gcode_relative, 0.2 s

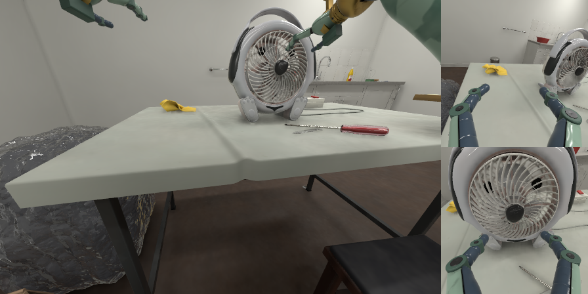R 535 -304 962, 92 -1 -39, -2 -100 0, 62, tips 0 -37 96, 0 36 97. L 488 93 983, 93 -34 -15, -33 -94 10, 59, tips 0 36 97, 0 -35 97. Head -10 23. Camera 131 -17 878, 90 -17 -39, -18 -98 0

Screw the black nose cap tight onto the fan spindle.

T1 G91 G1 X-23.7 Y0.7 Z9.3 A0.0 B0.0 C0.0 S61.7
T2 G91 G1 X0.0 Y0.0 Z0.0 A0.0 B0.0 C0.0 S60.0
